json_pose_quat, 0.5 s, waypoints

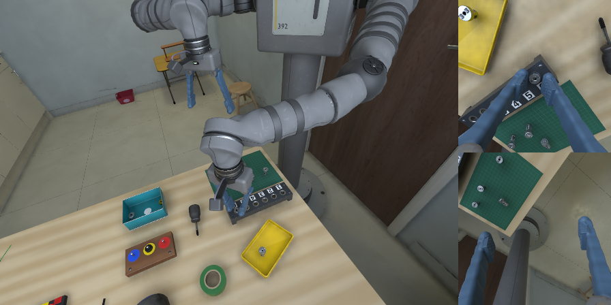R 473 -136 240, 0 0 -100, 13 -99 0, 124. L 656 41 57, 0 0 -100, 9 -100 0, 21. Camera 899 240 564, -57 -45 -69, -52 85 -12
{"right": {"position": [0.473, -0.136, 0.240], "rotation": [0.000, -0.998, -0.063, 0.000], "gripper": 0.124}, "left": {"position": [0.656, 0.041, 0.057], "rotation": [0.001, -0.999, -0.045, 0.000], "gripper": 0.021}}

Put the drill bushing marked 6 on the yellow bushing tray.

{"left": {"position": [0.656, 0.040, 0.044], "rotation": [0.001, -0.999, -0.045, -0.001], "gripper": 0.011}}
